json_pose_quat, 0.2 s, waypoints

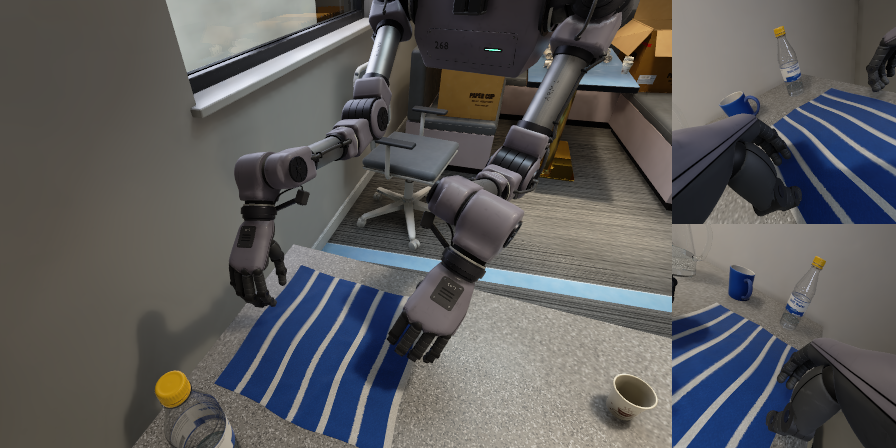R 691 -62 59, -8 18 -98, 94 33 -1, 38, tips 15 20 124, 23 73 125, 5 73 125, -13 73 122, -34 74 109. L 619 181 60, 3 -28 -96, -100 -7 -1, 37, tips 15 -21 125, 23 -73 126, 5 -73 125, -13 -74 122, -34 -74 109. Base. Camera 957 347 561, -59 -54 -60, -64 77 -6
{"right": {"position": [0.691, -0.062, 0.059], "rotation": [0.084, -0.576, -0.812, -0.051], "gripper": 0.038, "thumb": [0.015, 0.020, 0.124], "index": [0.023, 0.073, 0.125], "middle": [0.005, 0.073, 0.125], "ring": [-0.013, 0.073, 0.122], "little": [-0.034, 0.074, 0.109]}, "left": {"position": [0.619, 0.181, 0.060], "rotation": [0.093, 0.724, -0.675, 0.105], "gripper": 0.037, "thumb": [0.015, -0.021, 0.125], "index": [0.023, -0.073, 0.126], "middle": [0.005, -0.073, 0.125], "ring": [-0.013, -0.074, 0.122], "little": [-0.034, -0.074, 0.109]}, "base": [0.000, 0.000, 0.000]}

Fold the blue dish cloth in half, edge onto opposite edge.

{"right": {"position": [0.708, -0.057, 0.032], "rotation": [0.024, -0.593, -0.805, -0.011], "thumb": [0.015, 0.020, 0.125], "index": [0.023, 0.073, 0.126], "middle": [0.005, 0.072, 0.125], "ring": [-0.014, 0.074, 0.122]}, "left": {"position": [0.637, 0.185, 0.032], "rotation": [0.043, 0.732, -0.678, 0.056], "gripper": 0.038, "thumb": [0.015, -0.020, 0.125], "middle": [0.005, -0.072, 0.125], "ring": [-0.014, -0.074, 0.122]}}
